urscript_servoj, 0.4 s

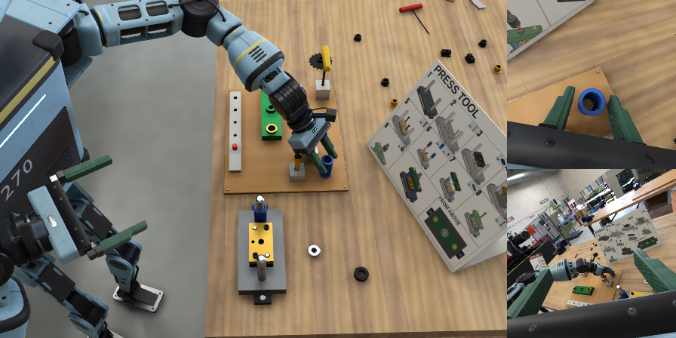R joints 61 31 -16 137 -114 68 36, 410 -86 455, 56 83 -9, 77 -55 -33, 110. L joints 92 52 -104 76 75 -32 -158, 638 379 56, 60 -13 -79, -22 -98 0, 46. Torso joints 503. Base. Camera 771 -382 1102, -24 52 -82, 93 38 -3
servoj([1.0664, 0.5377, -0.2713, 2.3831, -1.9947, 1.1900, 0.6354]) # right
rq_move(0) # right
servoj([1.6086, 0.9108, -1.8084, 1.3265, 1.3106, -0.5622, -2.7621]) # left
rq_move(149) # left
set_torso([0.503])
set_base([0.000, 0.000, 0.0000])

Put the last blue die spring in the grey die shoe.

rq_move(255) # left
set_base([0.000, 0.000, -0.0001])
